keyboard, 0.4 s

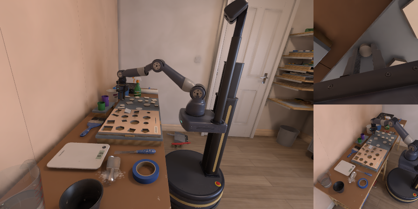R -286 415 1257, 0 100 0, 50 0 87, 25. Base. Camera 484, 2 34 94, 100 -7 0

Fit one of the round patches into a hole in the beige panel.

> d4 r27 s4 q1 x7
